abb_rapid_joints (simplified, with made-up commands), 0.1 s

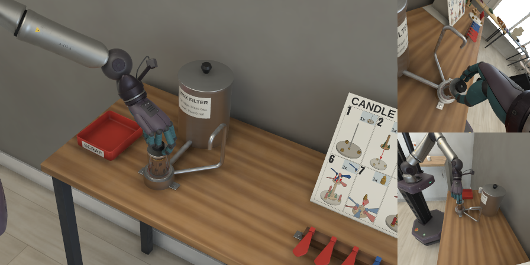R joints -57 50 -66 103 17 38 58, 551 -8 128, 0 1 -100, 46 -89 -1, 41, tips 15 19 125, 23 75 125, 6 75 125, -10 40 66, -21 40 59. Torso joints 671. Base. Camera 97 -1059 1133, 37 67 -64, 89 -45 3
MoveAbsJ [-57.0,49.7,-65.8,102.5,16.9,37.6,58.0], v10, fine, tool0;
g_MoveTo 40.7;
Set_thumb [14.9,19.1,124.8];
Set_index [23.3,74.5,125.4];
Set_middle [6.2,75.1,125.4];
Set_ring [-10.2,40.2,65.7];
Set_little [-21.3,39.5,59.2];
Set_torso [671.0];
Set_base [0.0,0.0,0.0];

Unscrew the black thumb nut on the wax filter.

MoveAbsJ [-52.6,63.5,-71.7,85.5,23.1,70.6,88.5], v800, fine, tool0;
g_MoveTo 41.0;
Set_thumb [14.8,19.3,124.8];
Set_index [23.3,74.4,125.4];
Set_ring [-10.3,40.1,65.7];
Set_little [-21.0,39.6,59.3];
